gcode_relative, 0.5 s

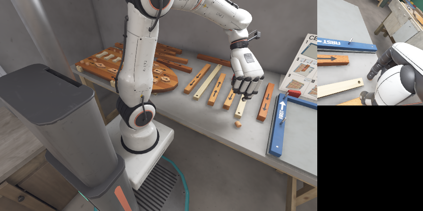R 417 -302 968, -1 -1 -100, -65 -76 1, 18, tips 21 39 176, 22 95 178, 9 62 105, -14 57 94, -31 56 84. Base. Camera -234 -299 1409, 60 41 -69, 55 -83 -1

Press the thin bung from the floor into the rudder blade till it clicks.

G91 G1 X64.6 Y67.3 Z9.4 A-0.2 B0.0 C20.9 S18.3
